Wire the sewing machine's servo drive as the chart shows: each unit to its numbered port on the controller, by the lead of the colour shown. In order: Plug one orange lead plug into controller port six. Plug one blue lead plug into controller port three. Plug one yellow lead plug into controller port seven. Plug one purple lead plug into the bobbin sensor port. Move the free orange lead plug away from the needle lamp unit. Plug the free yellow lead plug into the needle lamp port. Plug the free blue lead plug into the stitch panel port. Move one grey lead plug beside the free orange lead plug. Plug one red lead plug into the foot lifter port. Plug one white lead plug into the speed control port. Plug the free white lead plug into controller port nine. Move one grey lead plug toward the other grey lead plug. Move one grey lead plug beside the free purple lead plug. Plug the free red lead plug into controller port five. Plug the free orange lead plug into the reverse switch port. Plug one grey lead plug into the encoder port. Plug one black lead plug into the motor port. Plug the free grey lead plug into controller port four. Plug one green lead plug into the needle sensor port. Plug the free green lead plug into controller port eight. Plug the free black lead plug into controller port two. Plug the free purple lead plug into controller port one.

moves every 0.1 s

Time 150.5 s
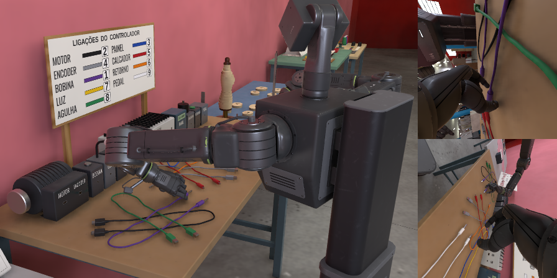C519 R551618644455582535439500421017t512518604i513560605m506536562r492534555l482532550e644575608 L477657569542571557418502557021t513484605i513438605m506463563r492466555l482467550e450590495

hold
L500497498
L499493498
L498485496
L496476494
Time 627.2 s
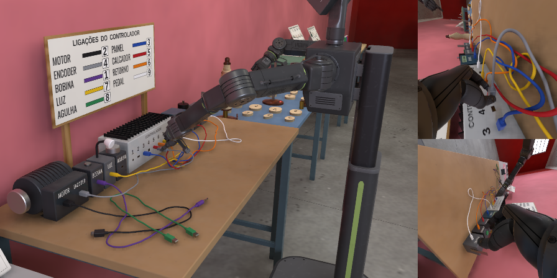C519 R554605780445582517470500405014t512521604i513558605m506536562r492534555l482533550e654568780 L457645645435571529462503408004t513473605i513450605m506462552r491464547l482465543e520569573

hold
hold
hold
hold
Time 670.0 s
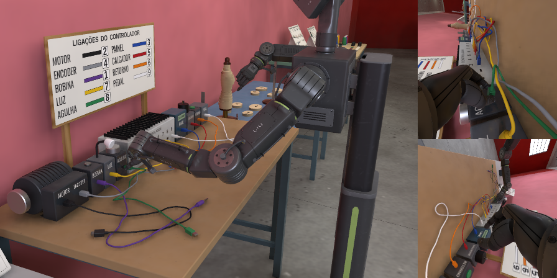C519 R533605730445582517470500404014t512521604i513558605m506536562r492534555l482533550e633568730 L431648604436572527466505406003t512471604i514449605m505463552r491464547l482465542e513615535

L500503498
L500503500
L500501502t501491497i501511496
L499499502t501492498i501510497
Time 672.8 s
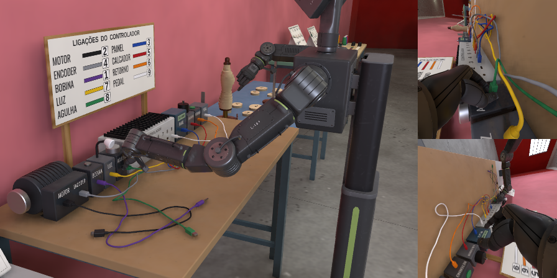C519 R533604730445582517471500404014t512521604i513558605m506536562r492534555l482533550e633568730 L427647606438573529462504408002t521470604i513450605m505463552r491464547l481465543e509613542

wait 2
L493500504
L493501505
L492501504
L491501503
hold
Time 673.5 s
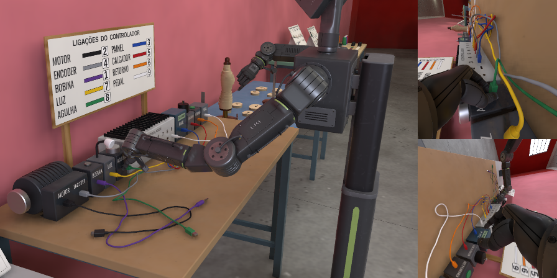C519 R534604730445581517470500404014t512521604i513558605m506536562r492534555l482533550e633568730 L426647606438573529462504408002t521471604i513450604m505463552r491464547l481465543e509613542

L491501504
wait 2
L496501502
L499501501
L500501500
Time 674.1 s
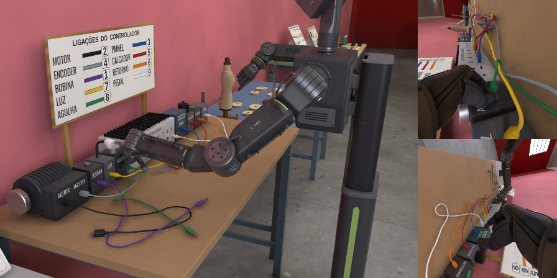C519 R534604730445582517470500404014t512521604i513558605m506536562r492534555l482533550e633568730 L427647606438573529462504408002t521471604i513450604m505463552r491464547l481465543e509613541

hold
L500500501
hold
hold
Lt499469484
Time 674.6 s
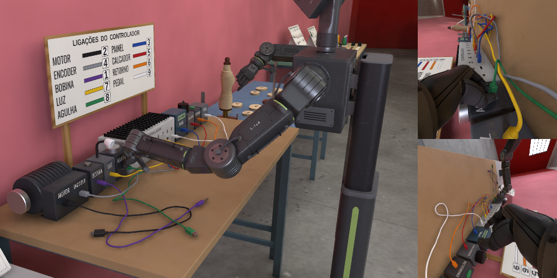C519 R533604730445582517470500404014t512521604i513558605m506536562r492534555l482533550e633568730 L427647606437572529463505407002t519470604i513450605m505463552r491464547l481465543e509613541

hold
hold
L501500500500500500500
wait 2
L500499500
L501499499
hold
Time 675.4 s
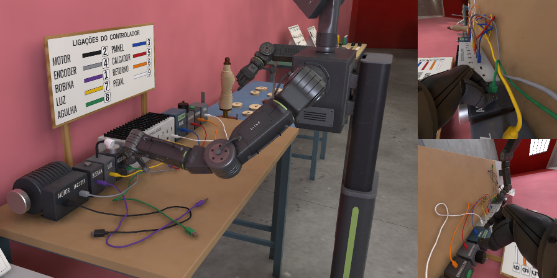C519 R533605730445582517470500404014t512521604i513558605m506536562r492534555l482533550e633568730 L427647606437573529462504407002t519470604i513450605m505463552r491464547l481465543e510613540

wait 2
Lt500478490i504522490
Lt500493498i501507498
Lt500501500i500499500
Lt500501500
Lt500501500i500498500
Lt500502500i500498500
Lt500504500i500496500
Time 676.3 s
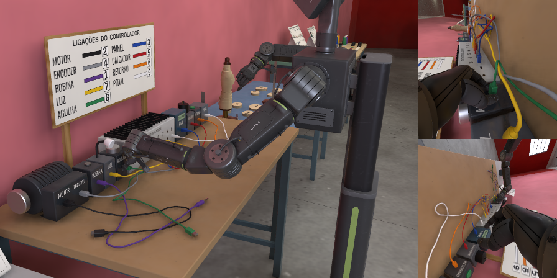C519 R533605730445582517470500404014t512521604i513558605m506536562r492534555l482533550e634568730 L427647606437572529463504407006t519473604i513446605m505463552r491464547l481465543e510613540

Li500497500
Lt498504500i500499500m500501503r500501502l500501502
Lt496502500m500501505r500501503
L501500499t495502500i500499500r500502506l501502504
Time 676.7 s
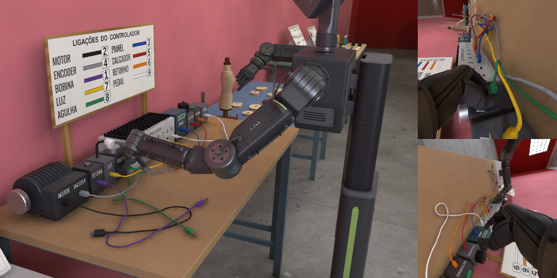C519 R533605730445582517470500404014t512521604i513558605m506536562r492534555l482533550e634568730 L427647606437572529463504407011t517478604i513444605m505463555r491465548l481466544e510613540

L505500498500500501500t496501500m500500503r500500504l501500503
L510501496501500502500t497501500m500500502r500500503
L514501493m500500502r500500502l500500502
L517501492500501502500m500500502
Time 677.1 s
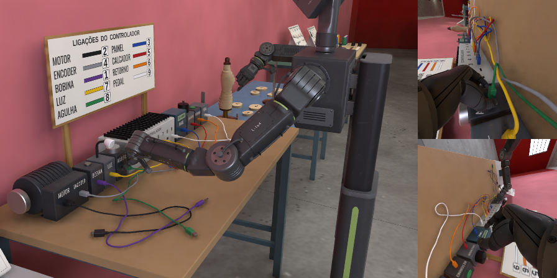C519 R533605730445582517470500404014t512521604i513558605m506536562r492534555l482533550e634568730 L429648605436571529463504407013t513478604i513443605m505464558r491465553l482466548e512615537

L517501492m500500502
L516501493500501502500m500500502r500500501l501500501
L511501495m500500502
Lm500500502r500500501
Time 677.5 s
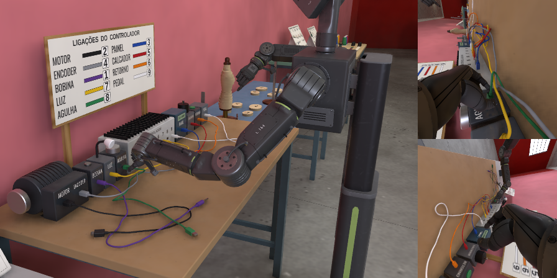C519 R533605730445582517470500404014t512521604i513558605m506536562r492534555l482533550e633568730 L434648603435570529462503408013t513479604i513443605m506464560r491465554l482467549e516616533

hold
Lr500501501l500501501
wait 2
Lt500496500i500504500
hold
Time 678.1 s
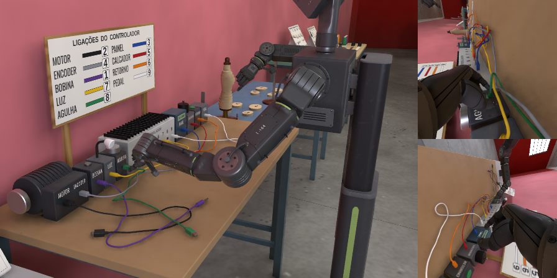C519 R533605730445582517470500404014t512521604i513558605m506536562r492534555l482533550e633568730 L435648603435570530462503408010t513477604i513444605m506464562r491466556l482468550e516616532

Lt500496500i500504500
Lt500496500i500504500
Li500504500
Lt499496500i500505500
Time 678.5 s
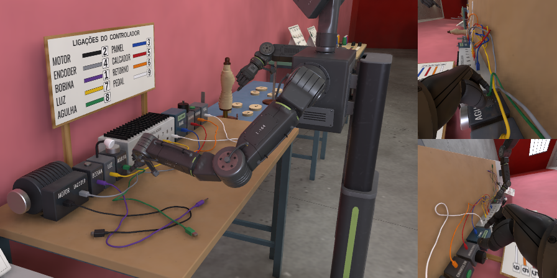C519 R533605730445582517470500404014t512521604i513558605m506536562r492534555l482533550e633568730 L435648603435570530462503408004t513473604i513449605m506464562r491466556l482468550e516616532

Lt499496500i500505500
Lt500496500
Lt500496500i500499500
Lt500496500
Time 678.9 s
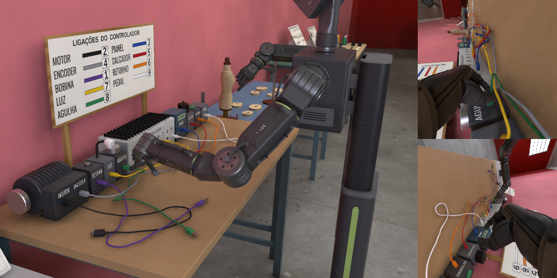C519 R533605730445582517470500404014t512521604i513558605m506536562r492534555l482533550e634568730 L435648603435570530462503408000t512468604i513451606m506464562r491466556l482468550e516616532

Lt500496500
Lt500499500i500503500
Lt501495498i501509498r500500499l500499499
Lt501489496i502514495m500500497r500500497l501500498
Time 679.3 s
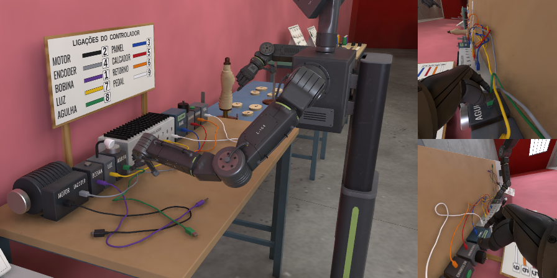C519 R533605730445582517470500404014t512521604i513558605m506536562r492534555l482533550e633568730 L435648603435570530462503408000t513467604i513452606m506464562r491466555l482467550e516616532

L501500499t502484494i503517493
Ll501500498
Lm500500497r500500498l501500498
Lr500500498
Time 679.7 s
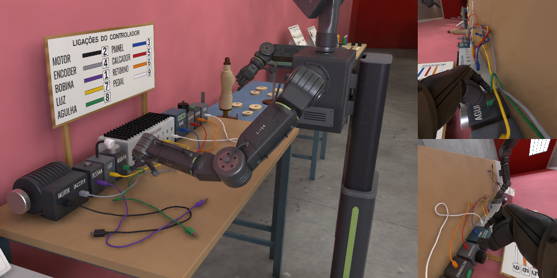C519 R533605730445582517470500404014t512521604i513558605m506536562r492534555l482533550e633568730 L435648603435570530462503408000t513466604i513452606m506464558r491466552l483467547e516616532

Lm500500497r500500498l500500498
hold
Lm500500497r500500498l500500498
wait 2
L499499500m500499498r500499498l500499499
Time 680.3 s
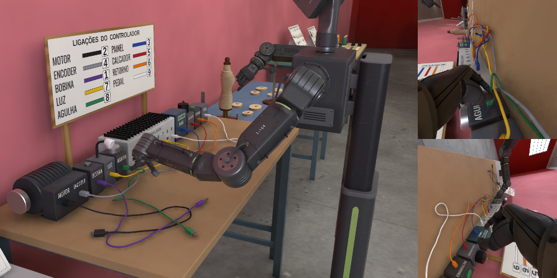C519 R533605730445582517470500404014t512521604i513558605m506536562r492534555l482533550e634568730 L435648603435570530462503408000t513466604i513452606m506463554r492467549l482467545e516616532

L497499501
L495499502
L493499502500500500500
L491499503r500499499l500499499
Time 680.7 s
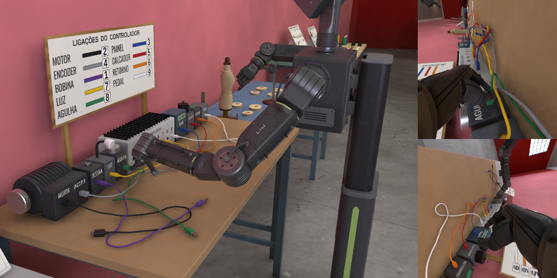C519 R533604730445582517470500404014t512521604i513558605m506536562r492534555l482533550e633568730 L434648603435570530461503408000t514466604i513452605m506462553r492466548l482466544e515616533

L490500503
L489500503
L489501503
L489501503
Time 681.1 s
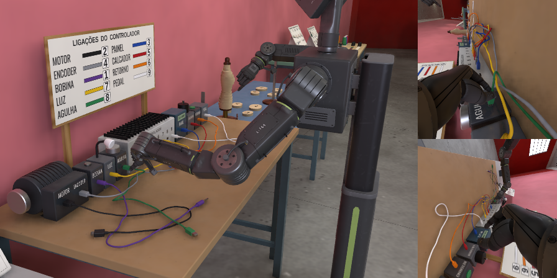C519 R534604730445582517471500404014t512521604i513558605m506536562r492534555l482533550e633568730 L433648604436571530461503408000t517466604i514453605m506462553r492465547l482465543e514616535

hold
hold
L490502502
L495502500
L500502498
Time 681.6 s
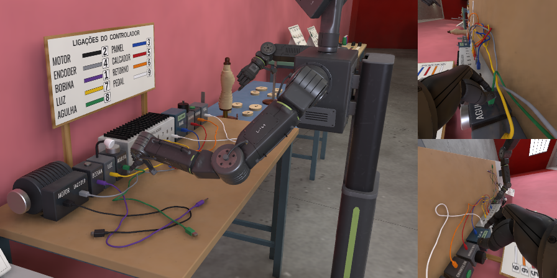C519 R534604730445581517470500404014t512521604i513558605m506536562r492534555l482533550e633568730 L433648604436571530461503408000t517466605i514453605m506462553r492465547l482465543e514616535

L501502498
L501502498
hold
hold
hold
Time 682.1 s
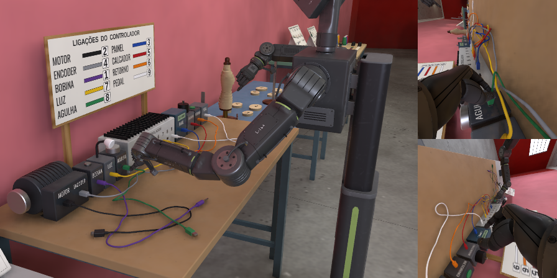C519 R533605730445582517470500404014t512521604i513558605m506536562r492534555l482533550e633568730 L434648604435570530461503408000t516466604i513453605m506462553r492465547l482465543e515616533

L500500499
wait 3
L501500499
hold
hold
L500500499
Lt499486494r500499500
Lt499493497i502509497m500500502r500500501l500500501
Lt498505499i500498499m500501504r500501503l501501505
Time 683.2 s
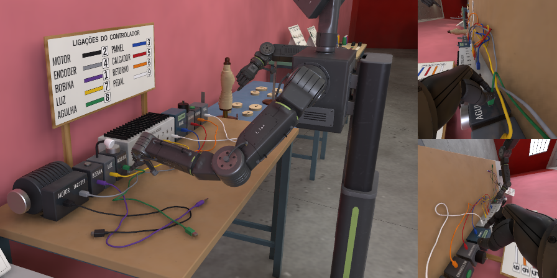C519 R533605730445582517470500404014t512521604i513558605m506536562r492534555l482533550e633568730 L434648603435570530462503408000t515466604i513452605m506463553r492464547l482465543e515616533

Lt497512500i499491500m500501508r500502507l501502506
Lt498512500i499490500m500501505
Li499491500l500501503
Li500497500m499500502r500500502
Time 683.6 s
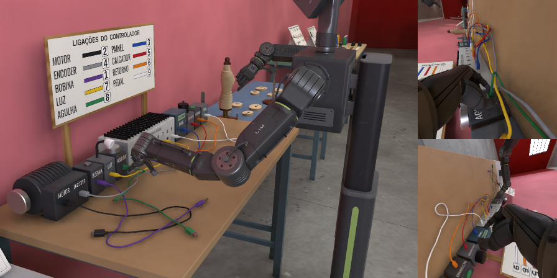C519 R533605730445582517470500404014t512521604i513558605m506536562r492534555l482533550e633568730 L434648603435570530462503408013t513478604i513442605m506464560r492467554l482468549e515616533

Lt500501500l500500501
L502499499m500500502
L504500496
L505501495499500500500
L505501495
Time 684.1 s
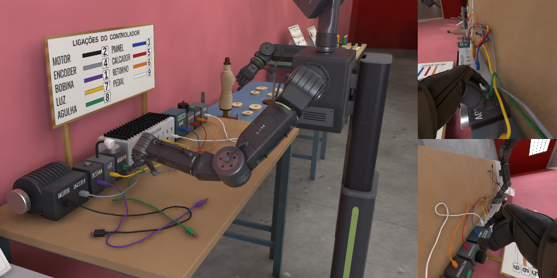C519 R533605730445582517470500404014t512521604i513558605m506536562r492534555l482533550e634568730 L434648603435570529462503408013t513479604i513442605m506464562r492466555l482467550e516616532

hold
hold
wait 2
Lt500496500i500504500
hold
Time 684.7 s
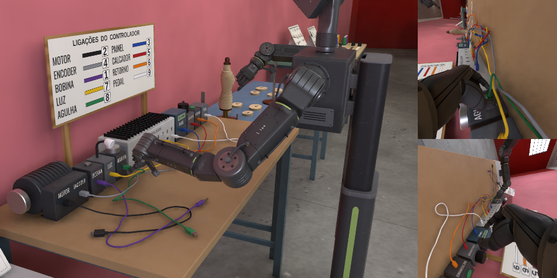C519 R533605730445582517470500404014t512521604i513558605m506536562r492534555l482533550e633568730 L435648602435571529462503408013t513479604i513442605m506464562r492466555l482467550e516616532

Lt500496500i500505500
Lt500496500i500505500
Li500505500
Lt499497500i500505500
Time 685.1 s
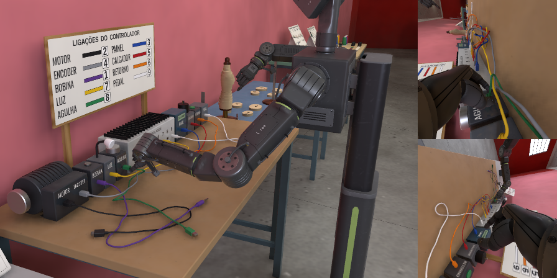C519 R533605730445582517470500404014t512521604i513558605m506536562r492534555l482533550e633568730 L435648602435571529462503408004t513473604i513449606m506464562r492466555l482467550e516616532

Lt500496500i501506500m500500501
Lt500496500i500501500
Lt500496500
Lt500496500i500498499
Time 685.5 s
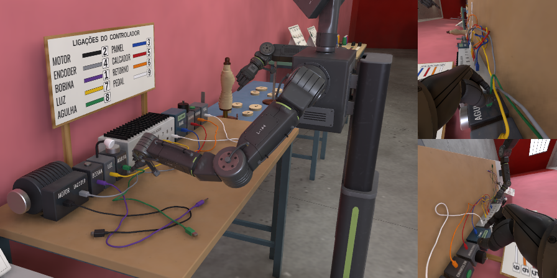C519 R533605730445582517470500404014t512521604i513558605m506536562r492534555l482533550e633568730 L435648602435571529462502408000t513469604i513451606m506464563r492466555l482467550e516616532

Lt500496500
Lt500496500
Lt500496500
Lt500498500
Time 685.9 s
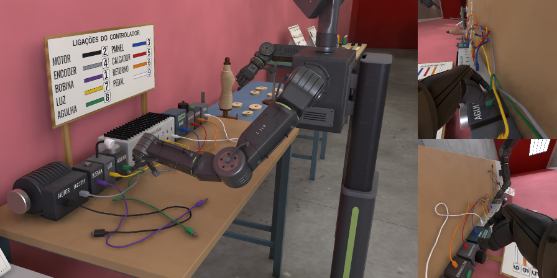C519 R533605730445582517470500404014t512521604i513558605m506536562r492534555l482533550e633568730 L435648602435571529462502408000t513465605i513449605m506464563r492466555l482467550e516616532

Lt500495498i500506499m500500499l500500499
Lt500492497i501509498m500500497r500500498l501500498
Lt500494498i501508498
Lm500500497r500500497l501500498
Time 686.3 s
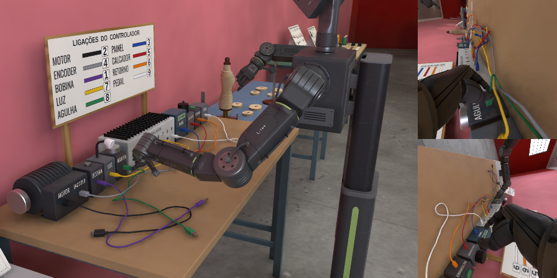C519 R533605730445582517470500404014t512521604i513558605m506536562r492534555l482533550e633568730 L435648602435571529462502408000t513465605i513451605m506464560r492467553l483467548e516616532

Lt500493498m500500497l500500498
Li501507498r500500498l500500498
Lt500492497m500500497r500500498l500500498
Li501508497r500500498
Lm500500498r500499498l500499499
L498499500m500499498l500499499
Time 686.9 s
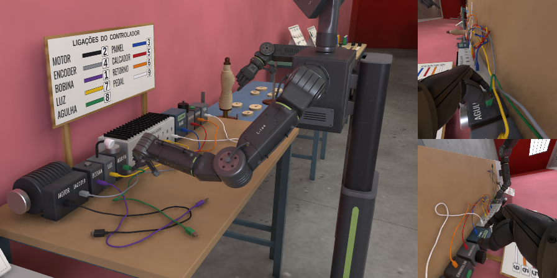C519 R533605730445582517470500404014t512521604i513558605m506536562r492534555l482533550e633568730 L435648602435571529462502408000t513464604i513451605m506464556r492466550l482467545e516616532

L496499501i501508498
L494499502r499499499l500499499
L492500503t501491497i502509497
L491500503t500490496i502511496
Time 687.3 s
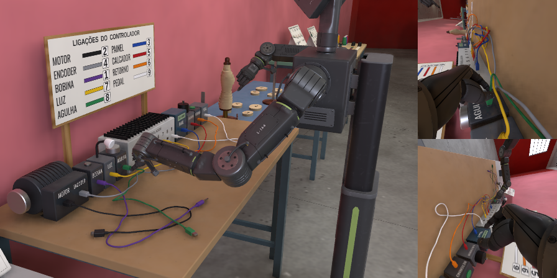C519 R533604730445582517470500404014t512521604i513558605m506536562r492534555l482533550e633568730 L434648602435571529461502408000t514464604i513450606m506463554r491465549l482466544e515616533

L490500503t500489496i502512496r500499499
L490500503t499487495i502513495
L490500503t498486495i502514495
Lt498485494i502516494m500500499l500500499
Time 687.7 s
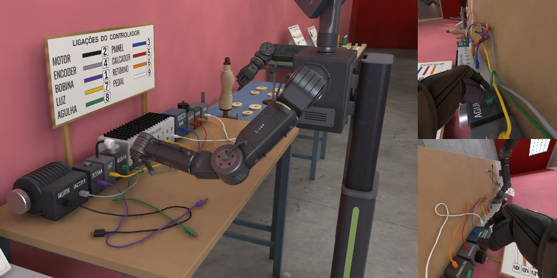C519 R533604730445582517470500404014t512521604i513558605m506536562r492534555l482533550e633568730 L433648603436571529461502408000t517464604i514450605m506463554r491464548l482466544e514616535

hold
L495500502
hold
hold
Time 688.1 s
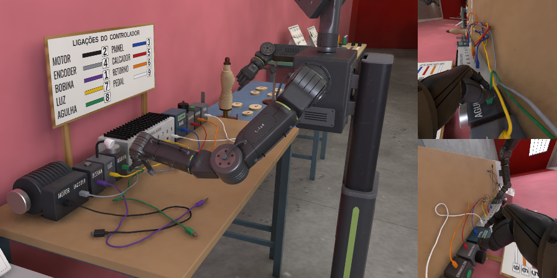C519 R533604730445582517470500404014t512521604i513558605m506536562r492534555l482533550e633568730 L432648603436571529461502408000t517464605i515450605m506463554r491464548l482466543e514615535

L498500500
L501500498
L502500498
hold
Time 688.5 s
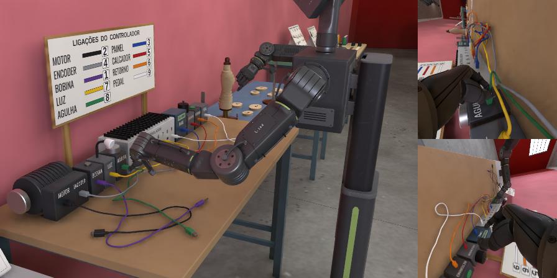C519 R533605730445582517470500404014t512521604i513558605m506536562r492534555l482533550e633568730 L432648603436571529461502408000t516464605i514450605m506463554r491464548l482466543e514616534

hold
hold
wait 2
Lt498488495i501513495
Lt498500498i500504498m500501503r500500501l501501503
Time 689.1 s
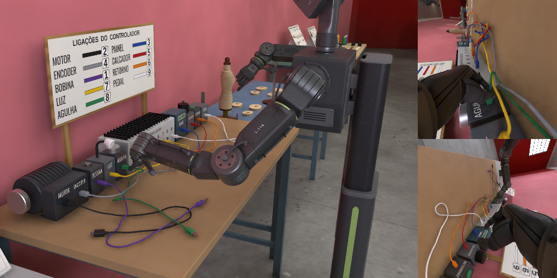C519 R533605730445582517470500404014t512521604i513558605m506536562r492534555l482533550e633568730 L433648603435571529462503408000t515464605i514450605m506463554r491464548l482466543e514616534

Lt497513500i499494500m500500505r500500504l501501506
Lt497517500i499490500m499501507r500502507
Lt498517500i499489500
L501500499t499509500i499493500m500500504
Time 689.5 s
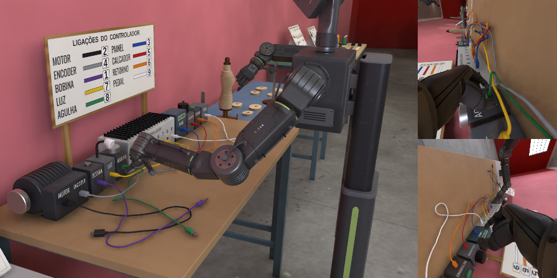C519 R533605730445582517470500404014t512521604i513558605m506536562r492534555l482533550e633568730 L432648603435571529462502408014t513479604i513442605m505464560r492466554l482467549e514616534

Lt500503500i500498500m500500502l500500501
hold
L502497499t500499500
L504494498
L507487496
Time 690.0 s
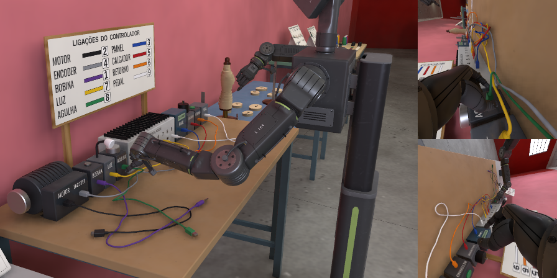C519 R533605730445582517470500404014t512521604i513558605m506536562r492534555l482533550e634568730 L433648603435571529462502408017t513482604i513439605m505464562r492466555l482467550e515616534

L512480493500499499500
L519472488500498499500
L527465482500495498500
L533463477500493498500
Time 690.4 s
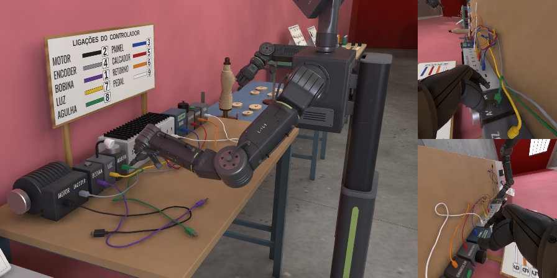C519 R533605730445582517470500404014t512521604i513558605m506536562r492534555l482533550e634568730 L437641601435571527463502407017t513482604i513439605m505464562r492466555l482467550e517614526

L537463473499492497500
L536468470499490497500
L533476466499486496500
L529483464500483496500
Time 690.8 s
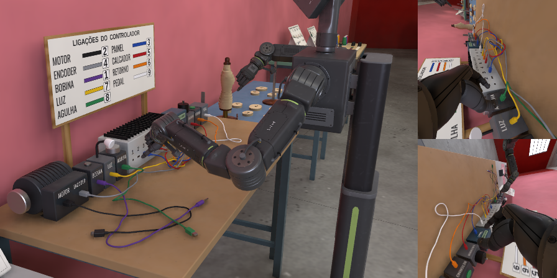C519 R533605730445582517471500404014t512521604i513558605m506536562r492534555l482533550e633568730 L449629590435573518475502403017t512481604i513439605m505464562r492466555l482467550e524607511

L527488462500481495500
L526491461500480495500
L526492461500480495500e530476469
L523493465500482496500
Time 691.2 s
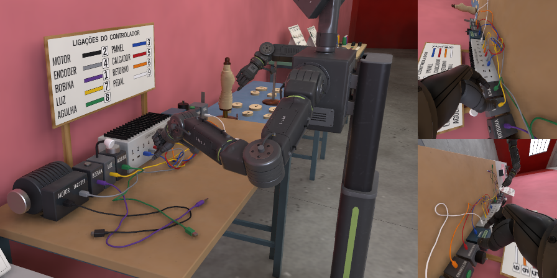C519 R533605730445582517471500404014t512521604i513558605m506536562r492534555l482533550e633568730 L458626577436577504498503400017t512481604i513439605m505464562r492466555l482467550e534599499

L519494471500485497500
L513496479499489498500
hold
hold
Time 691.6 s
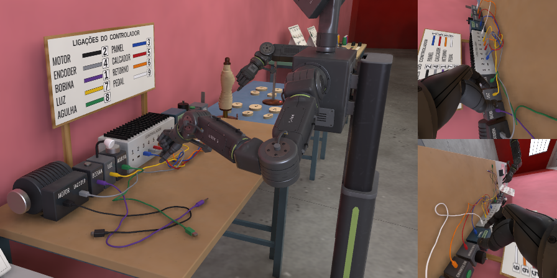C519 R533604730445582517470500404014t512521604i513558605m506536562r492534555l482533550e633568730 L463624569438578495511503401017t512481604i513439605m505464562r492466555l482467550e541597495

hold
hold
hold
B500494500
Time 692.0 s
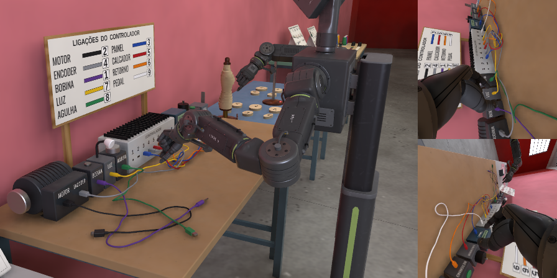C519 R533604730445582517470500404014t512521604i513558605m506536562r492534555l482533550e633568730 L463624569439579494512502401017t512481604i513439605m505464562r492466555l482467550e542597495

B500483500
B500470500
B500459499
B499449499
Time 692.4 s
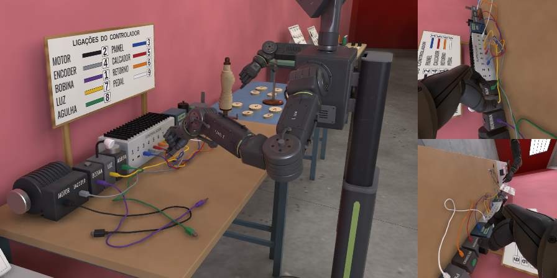C519 R538604743445582517470500405014t512521604i513558605m506536562r492534555l482533550e638568740 L468625582439579495512503401017t512481604i513439605m505464562r492466555l482467550e545597505

B499443499
B500439500
B500438500
B499439499
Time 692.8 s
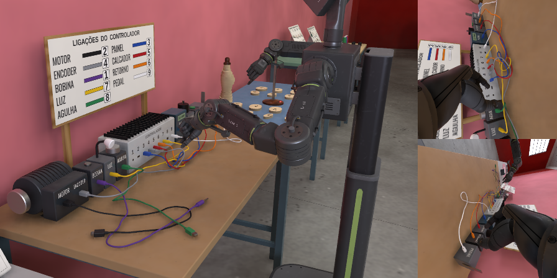C519 R547604764445582517470500405014t512521604i513558605m506536562r492534555l482533550e648568763 L477624603439579494512502401017t512481604i513439605m505464562r492466555l482467550e555597528

B499443499
B500449499
B500458500
B500469500
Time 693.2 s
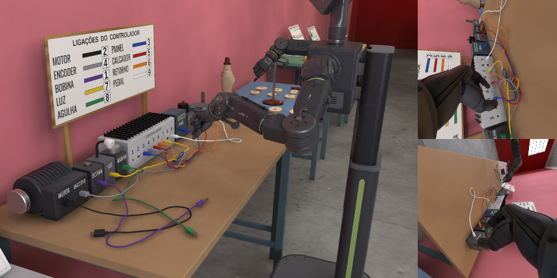C519 R557605787445582517470500405014t512521604i513558605m506536562r492534555l482533550e656568784 L487624626438579494512502401017t512481604i513439605m505464562r492466555l482467550e564597549

B500482500
hold
hold
hold
